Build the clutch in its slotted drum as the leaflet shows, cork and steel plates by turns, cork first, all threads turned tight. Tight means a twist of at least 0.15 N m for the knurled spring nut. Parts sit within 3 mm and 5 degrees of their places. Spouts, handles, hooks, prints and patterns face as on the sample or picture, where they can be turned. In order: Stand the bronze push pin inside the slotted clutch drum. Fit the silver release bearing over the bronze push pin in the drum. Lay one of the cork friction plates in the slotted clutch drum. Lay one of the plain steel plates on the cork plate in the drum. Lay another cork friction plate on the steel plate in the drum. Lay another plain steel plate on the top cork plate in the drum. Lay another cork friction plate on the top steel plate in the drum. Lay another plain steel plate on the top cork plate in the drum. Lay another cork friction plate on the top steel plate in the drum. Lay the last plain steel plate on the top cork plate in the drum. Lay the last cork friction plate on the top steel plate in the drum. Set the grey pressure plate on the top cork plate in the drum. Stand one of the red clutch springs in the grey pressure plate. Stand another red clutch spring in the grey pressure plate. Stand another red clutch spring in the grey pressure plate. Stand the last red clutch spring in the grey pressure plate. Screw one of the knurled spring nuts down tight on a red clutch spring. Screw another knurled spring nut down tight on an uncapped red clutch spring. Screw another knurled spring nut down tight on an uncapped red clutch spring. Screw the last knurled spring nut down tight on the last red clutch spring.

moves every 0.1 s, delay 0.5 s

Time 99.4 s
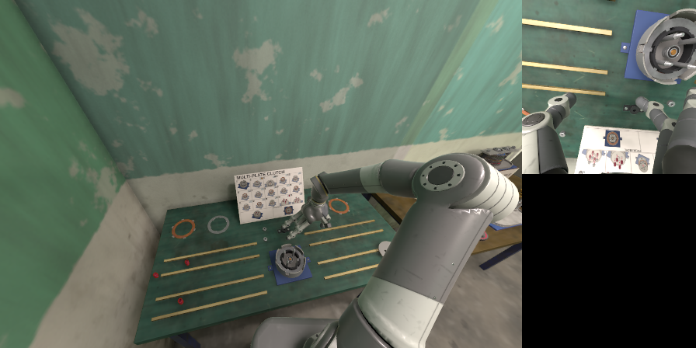C539 R558685381499600499404499472102t500431676i530625657m500557678r470625657e584553308

R534511539501498499500t500509499m500489492
R534512539501498500500t500512493m500497498
R534512539t500512488m500495499e503538521
R533511537501499499500t500512484e500539521
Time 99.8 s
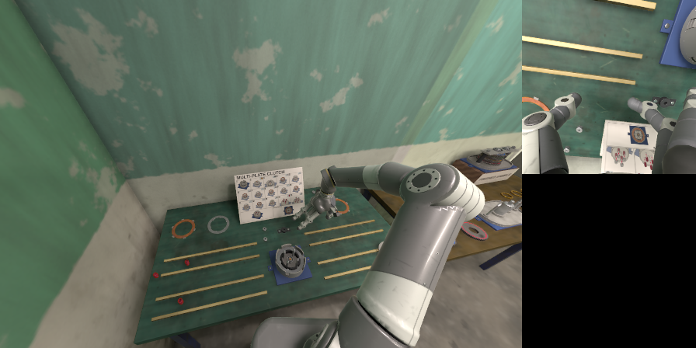C539 R573691398499600499405499470076t500441676i530625657m500540671r470625657e589565317

R531511536501498499500t500512488
R527509532t500509492m500498500
R522507526501499499500t500507497
R516505518t500499503i500499501m500497499r500499501
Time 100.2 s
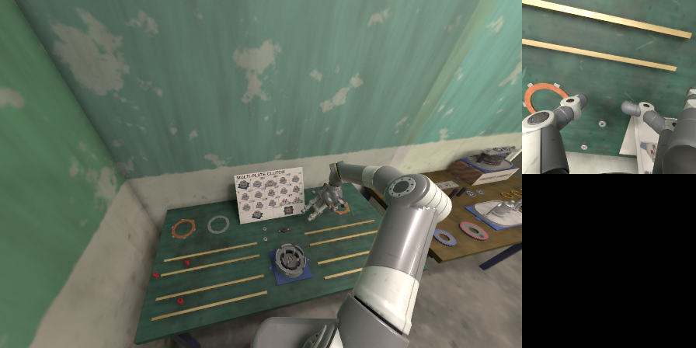C539 R588696416499600499406499467053t500454673i530625657m500530660r470625657e592580327

R509503512t500501503i500496504m500487495r500496503
R505501507t500501500i500499500m500501500r500499500
Rt500504498m500503501r500501499
Ri500503497
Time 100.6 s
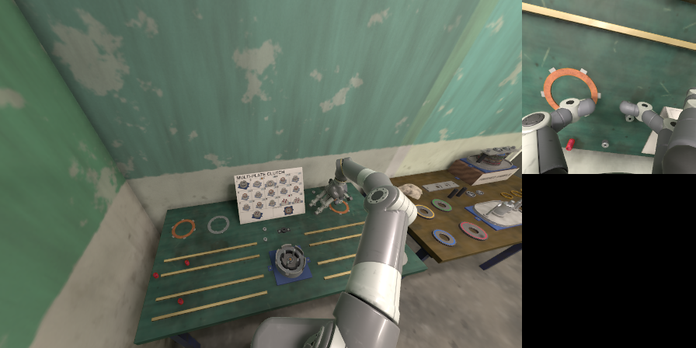C539 R601700430499600499406499465036t500467657i530625657m500527660r470625657e589599337

Ri500503497
Rt500501500i500503497
Ri500503497
Ri500503497
